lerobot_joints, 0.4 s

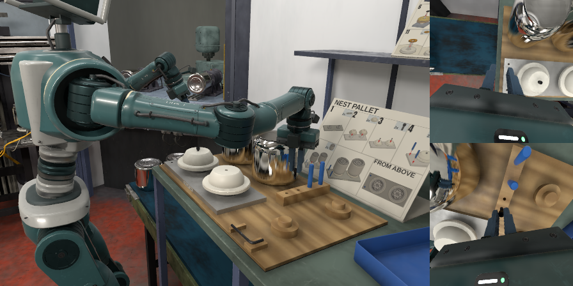R joints 79 37 -75 63 -102 91 -5, 595 -286 116, 4 2 -100, 50 -87 0, 12. L joints 62 45 -48 122 -119 103 51, 467 188 203, 42 -6 -90, -14 -99 0, 24. Torso joints 457. Base. Camera -56 -995 497, 45 84 -31, 88 -47 0
{"right_j1.pos": 79.3, "right_j2.pos": 36.5, "right_j3.pos": -74.7, "right_j4.pos": 62.8, "right_j5.pos": -101.5, "right_j6.pos": 91.4, "right_j7.pos": -5.3, "right_grip.pos": 10, "left_j1.pos": 61.9, "left_j2.pos": 45.5, "left_j3.pos": -48.4, "left_j4.pos": 121.5, "left_j5.pos": -118.8, "left_j6.pos": 102.7, "left_j7.pos": 51.3, "left_grip.pos": 22, "t1.pos": 456.8, "forward.pos": 0.0, "left.pos": 0.0, "turn_left.pos": 0.0}

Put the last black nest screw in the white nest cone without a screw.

{"right_j1.pos": 77.9, "right_j2.pos": 48.7, "right_j3.pos": -72.6, "right_j4.pos": 93.0, "right_j5.pos": -98.1, "right_j6.pos": 96.3, "right_j7.pos": 13.3, "right_grip.pos": 0, "left_j1.pos": 74.1, "left_j2.pos": 37.6, "left_j3.pos": -65.7, "left_j4.pos": 120.8, "left_j5.pos": -112.2, "left_j6.pos": 101.4, "left_j7.pos": 64.9, "left_grip.pos": 22, "t1.pos": 457.9, "forward.pos": 0.0, "left.pos": 0.0, "turn_left.pos": 0.0}
